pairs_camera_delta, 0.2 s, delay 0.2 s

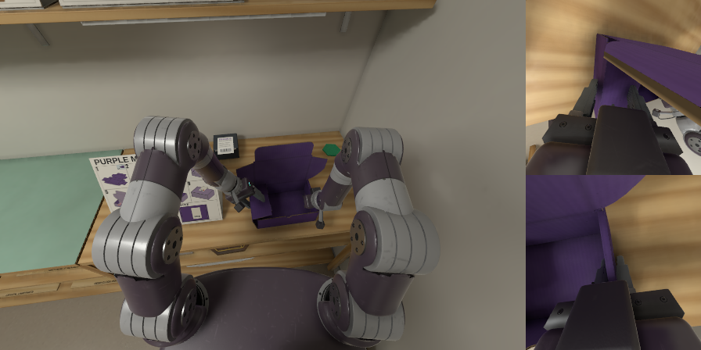R 199 104 853, -4 11 99, 99 -15 6, 15. L -30 101 782, 52 46 72, 84 -43 -33, 56. Base. Head 0 52. Camera 763, 0 -62 -79

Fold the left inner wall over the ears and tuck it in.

R: position x=+1 y=+3 z=+5 rotation rx=+1.0 ry=+0.6 rz=-0.5 grip=-5 | L: position x=+9 y=+2 z=+5 rotation rx=-1.4 ry=-5.9 rz=+4.6 grip=-15 | base forward=+0 left=+0 turn_left=+0.0
